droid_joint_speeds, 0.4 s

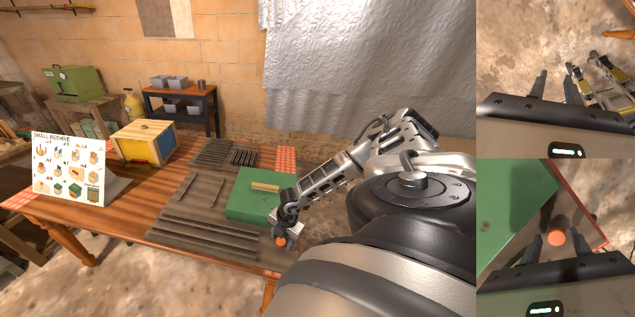R joints 63 85 -120 110 -121 39 -50, 227 -417 36, 0 0 -100, -100 -1 0, 54. L joints 96 50 -92 112 -85 91 23, 409 190 328, 0 0 -100, -63 -77 0, 34. Torso joints 463. Base. Head -46 36. Camera 101 -63 641, 57 -58 -58, -72 -70 0

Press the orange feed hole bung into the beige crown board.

[-0.01, 0.01, 0.00, 0.00, 0.00, -0.03, -0.01, 0.87, 0.00, 0.00, 0.00, 0.00, 0.00, 0.00, 0.00, 0.69, 0.000, 0.000, 0.000, 0.000, 0.00, 0.00]
